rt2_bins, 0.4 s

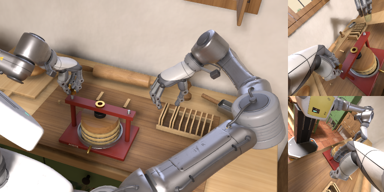R 600 -223 223, 0 0 -100, -46 89 0, 44, tips 14 21 134, 25 81 136, 7 81 135, -11 82 132. L 564 110 197, 5 -1 -100, -90 44 -5, 9, tips 16 -38 133, 26 -64 135, 6 -63 134, -11 -58 130. Base. Camera -257 -379 929, 75 21 -62, 33 -94 7

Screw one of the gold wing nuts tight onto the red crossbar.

0 128 128 128 128 128 128 146 128 128 128 128 128 128 128 128 128 128 128 128 127 128 126 128 128 128 255 128 128 128 128 128 128 128 128 128 129 127 128 128 128 128
